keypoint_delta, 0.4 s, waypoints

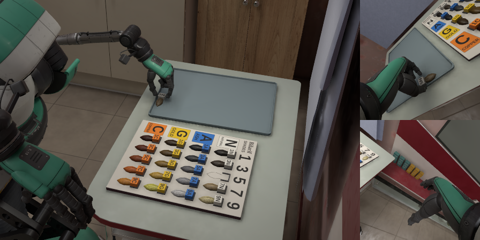R -197 622 549, 0 100 0, 97 0 -26, 96, tips 15 -12 123, 21 106 124, 4 106 125, -13 107 122, -28 104 102. L -40 922 1315, 4 100 0, -95 4 30, 17, tips 15 -24 124, 15 -69 125, 7 -43 74, -10 -40 66, -21 -39 59. Base. Camera 950, 1 62 79, 100 -2 0

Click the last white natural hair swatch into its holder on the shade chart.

R500500500 L515500496505500499496500501t500500500i500500500m500500500r500500500l500500500 B500500500
